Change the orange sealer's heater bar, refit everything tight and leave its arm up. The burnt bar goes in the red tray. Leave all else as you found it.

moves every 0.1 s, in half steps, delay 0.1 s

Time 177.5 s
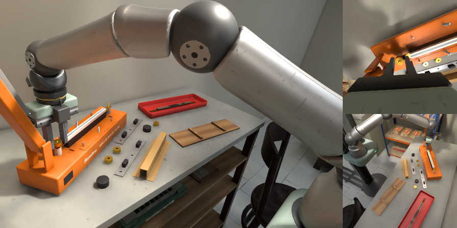C527 R434594369500600500543500590028e512510332

R500498500500396500500
R499500498500398500500
R498500501500398500500
R500500500500396500500
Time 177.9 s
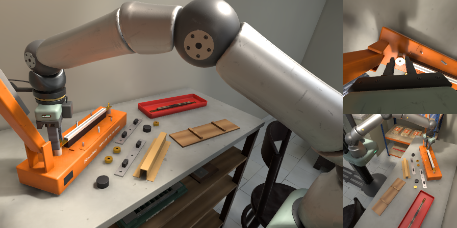C527 R434594369500600500466500594028e514508336

R500500500500396500500
R500500500500398500500
R500500500498398501500e506496515
R501500502498398501500
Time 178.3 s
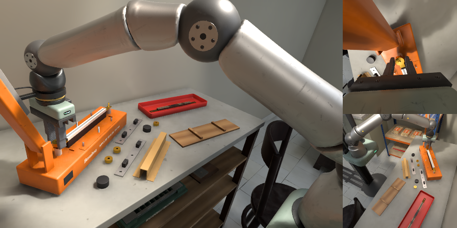C527 R434594369500600500409500541028e515507341

R500500500500396500500
R500498500500396500500
R499498498500398500500
R500500500500404500500
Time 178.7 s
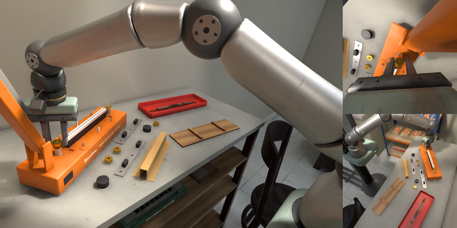C527 R434594369500600500407500463028e517507345

R500500500500440500500
R500500500500488500472
R500500500500542500500
R500500500500584500500
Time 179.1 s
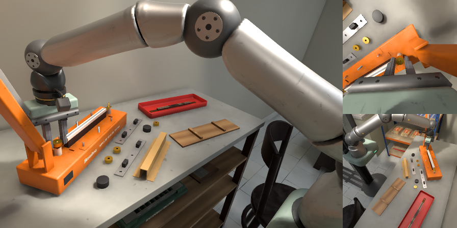C527 R434594369500600500432500427024e518507348

R500502500500602500500e494498473
R500502500500604500500
R500502500500604500500
R500502500500604500500
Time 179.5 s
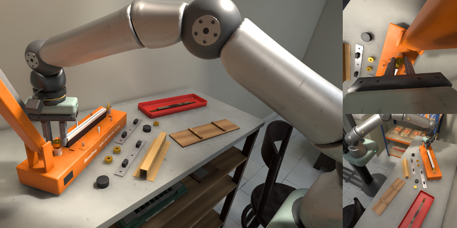C527 R434594369500600500401500489023e516507343

R500502500500604500500
R500502500502602499500
R500502500502602499500
R500502500500604500500e492506474
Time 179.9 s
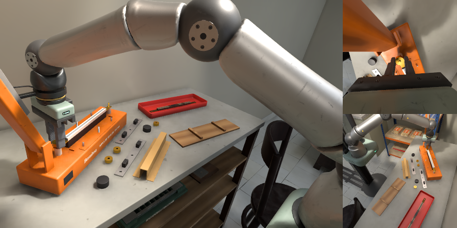C527 R434594369500600500423500564023e515507339

R500502500500604500500
R500502500500602500500
R500502500500602500500
R500502500500604500500
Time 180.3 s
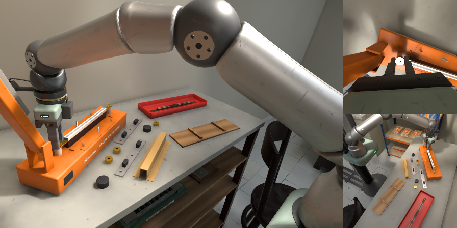C527 R434594369500600500491500600023e513509334

R500502500500604500500
R500502500500604500500
R500502500500604500500e491514477
R501502502500596500500
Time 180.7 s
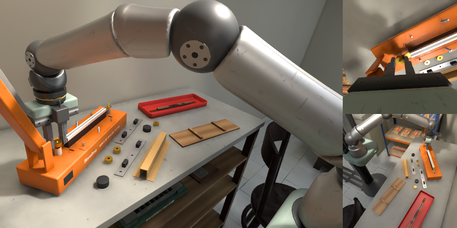C527 R434594369500600500565500576023e512510330

R500502500500558500500
hold
R501502502500502500500
hold
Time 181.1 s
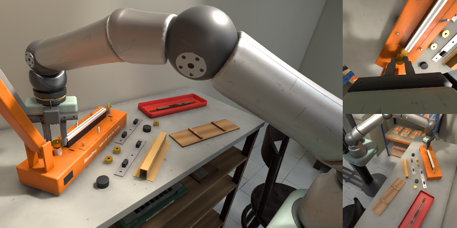C527 R434594369500600500592500539023e511512327

R501502502500494500510
R501502502500456500505
R501502502500416500500
R501502502500398500500
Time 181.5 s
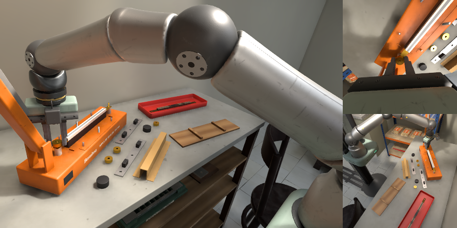C527 R434594369500600500586500551023e511511328

R501502502500394500500
R501502502500396500500
R499498498500398500500e503494512
R499496498500396500500
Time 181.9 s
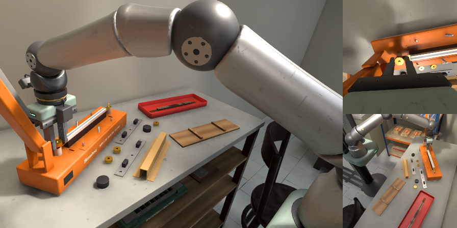C527 R434594369500600500524500597028e513509333

R497498499500396500500
R499500503500398500500
R500500500500398500500
R500500500500396500500
